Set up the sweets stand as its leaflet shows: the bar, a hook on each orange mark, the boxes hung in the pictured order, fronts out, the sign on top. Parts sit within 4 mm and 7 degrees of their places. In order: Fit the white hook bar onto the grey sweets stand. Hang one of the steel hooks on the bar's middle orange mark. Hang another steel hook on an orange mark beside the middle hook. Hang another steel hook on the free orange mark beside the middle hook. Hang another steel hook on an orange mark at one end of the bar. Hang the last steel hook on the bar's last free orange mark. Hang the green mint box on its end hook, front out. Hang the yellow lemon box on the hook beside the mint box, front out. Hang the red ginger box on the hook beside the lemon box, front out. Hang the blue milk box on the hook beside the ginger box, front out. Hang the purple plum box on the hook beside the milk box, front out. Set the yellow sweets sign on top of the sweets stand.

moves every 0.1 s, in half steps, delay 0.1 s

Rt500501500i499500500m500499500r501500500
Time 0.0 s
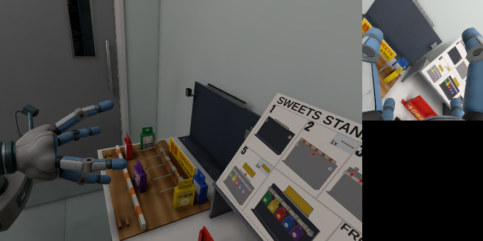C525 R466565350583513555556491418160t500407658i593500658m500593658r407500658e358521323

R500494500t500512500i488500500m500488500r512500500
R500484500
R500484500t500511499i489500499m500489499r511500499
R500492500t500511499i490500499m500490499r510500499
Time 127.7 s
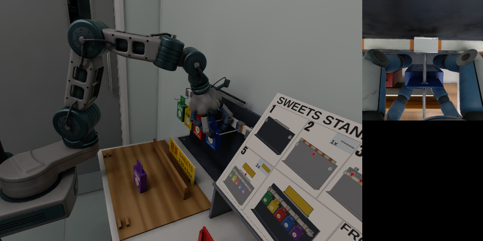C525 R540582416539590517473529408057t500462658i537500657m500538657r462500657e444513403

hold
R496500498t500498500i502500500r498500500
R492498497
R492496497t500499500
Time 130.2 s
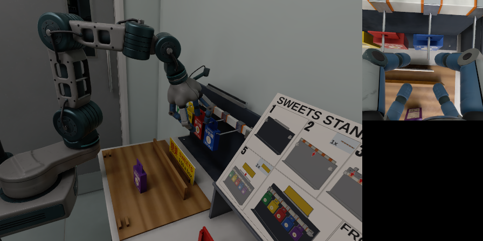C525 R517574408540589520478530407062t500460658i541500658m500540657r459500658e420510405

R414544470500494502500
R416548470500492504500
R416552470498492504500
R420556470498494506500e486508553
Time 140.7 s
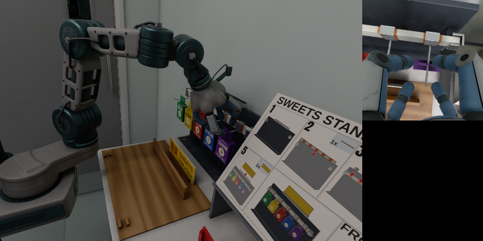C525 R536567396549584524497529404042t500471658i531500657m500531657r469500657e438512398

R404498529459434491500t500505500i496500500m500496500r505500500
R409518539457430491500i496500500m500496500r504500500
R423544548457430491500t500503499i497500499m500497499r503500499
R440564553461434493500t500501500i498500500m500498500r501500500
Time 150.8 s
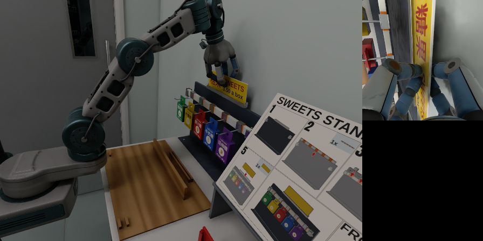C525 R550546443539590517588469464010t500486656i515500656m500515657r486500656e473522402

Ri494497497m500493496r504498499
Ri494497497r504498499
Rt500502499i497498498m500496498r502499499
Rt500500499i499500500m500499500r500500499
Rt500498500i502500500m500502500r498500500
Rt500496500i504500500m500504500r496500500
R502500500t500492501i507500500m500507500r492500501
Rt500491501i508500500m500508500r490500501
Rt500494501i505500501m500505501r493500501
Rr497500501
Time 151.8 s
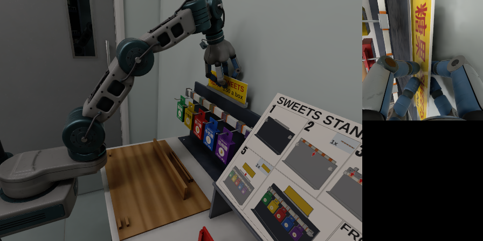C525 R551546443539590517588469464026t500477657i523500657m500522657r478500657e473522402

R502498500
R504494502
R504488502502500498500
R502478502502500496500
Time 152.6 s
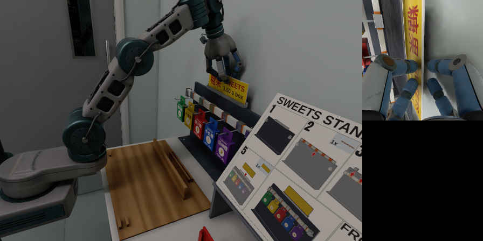C525 R552539444545587520585464462028t500476657i524500657m500524658r476500658e472521401

R504494502502500496500
hold
R498498498
R488492495
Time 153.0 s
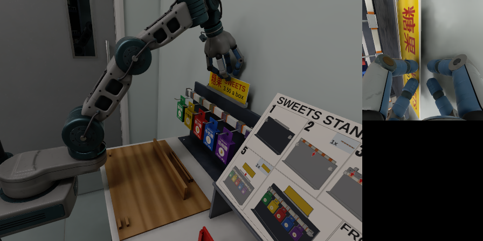C525 R552538444548585521584462462028t500476657i524500657m500524658r476500658e471521402

R479488490
R473488488
R465490483t500492501i507500500m500508500r493500500
R450492476
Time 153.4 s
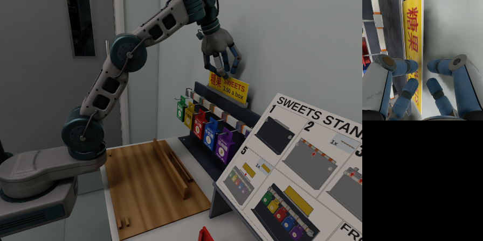C525 R548535442548585521584462462029t500476657i524500657m500524658r476500658e466518400

R431496469t500494500i506500500r494500500e441474488
R419504464500500502500
R415514460500500504500
R415518462498500506500e409482517
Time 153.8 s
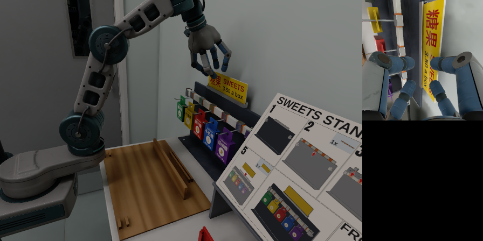C525 R533534435548585522584462462044t500468657i531500657m500531658r469500658e451513400

R425518467498500506500e409484519
R444516476e427486515
R465512485498502504500e452492508
Re480496501
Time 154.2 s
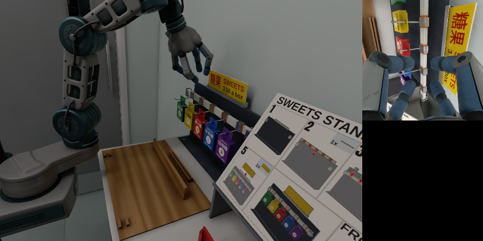C525 R519537429546586522585464462044t500468657i531500657m500532658r469500658e435511403

hold
R500502500
hold
hold
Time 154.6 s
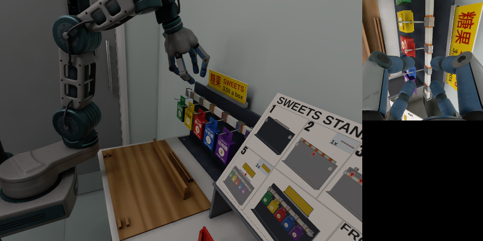C525 R518538428546586521585465461044t500468657i531500657m500532658r469500658e435511403

R523506508
R546514521
R567520531
R577520536
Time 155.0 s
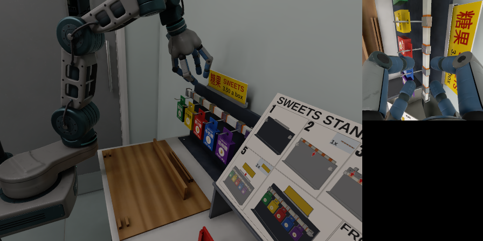C525 R524540431545587521585465462044t500468657i531500657m500532658r469500658e441513405

R575518535
R564516529
R546510521
R529504512e534514501
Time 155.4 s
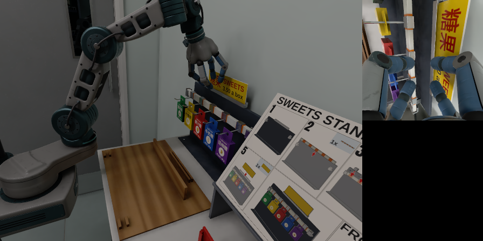C525 R538544438545587521586465462044t500468657i531500657m500532658r469500658e453517407

R519498507
R514498505
R510498505
R510500505
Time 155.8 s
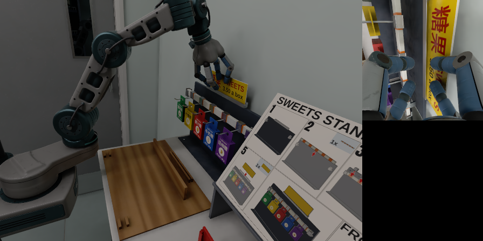C525 R542545439545587521585465461044t500468657i531500657m500532658r469500658e457519407

R510500503
R510500503
hold
hold
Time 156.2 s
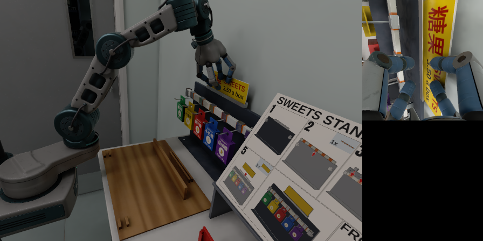C525 R544545440545587521585465461044t500468657i531500657m500532658r469500658e459520407

R494498498
R488498495
R483498493
R481498491
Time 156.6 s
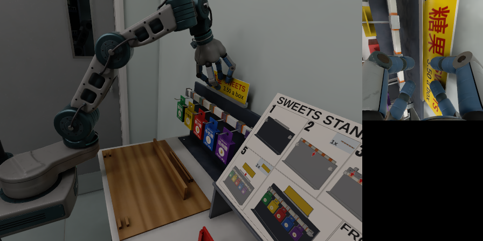C525 R543544440546586521585464461044t500468657i531500657m500532658r469500658e457519407

R475496488
R463490483
R446484474
R433482469
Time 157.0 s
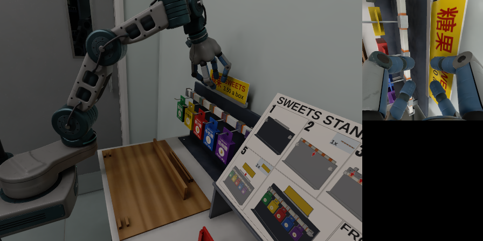C525 R536543437546586521585464461044t500468657i531500657m500532658r469500658e448516407

R429482467
R431482469
R446488474
R462494481
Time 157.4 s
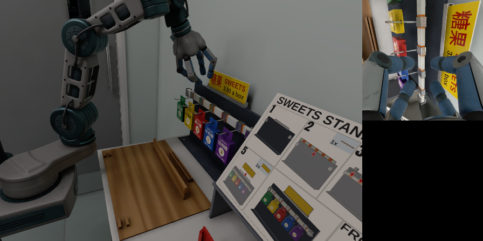C525 R522538430547586521585464461044t500468657i531500657m500532658r469500658e435511404

R481498489
R494502496
hold
hold
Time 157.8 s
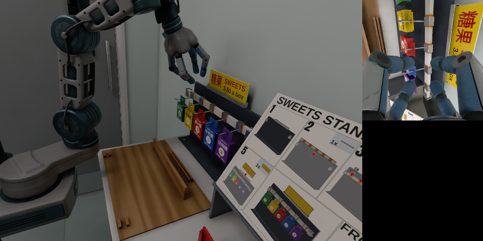C525 R518538428546586521585464461044t500468657i531500657m500532658r469500658e434511403

R500500500
hold
hold
hold
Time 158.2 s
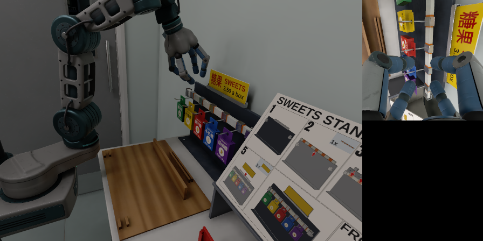C525 R518538428546587521585465461044t500468657i531500657m500532658r469500658e434511403

hold
hold
hold
hold
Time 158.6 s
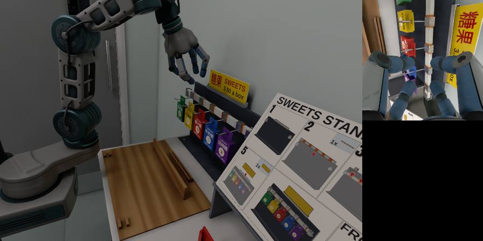C525 R518538428546587521585465461044t500468657i531500657m500532658r469500658e434511403

hold
hold
hold
hold
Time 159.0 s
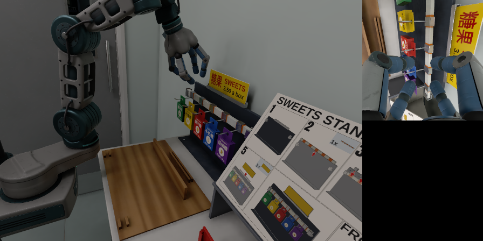C525 R518538428546587521585465461044t500468657i531500657m500532658r469500658e434511403

done
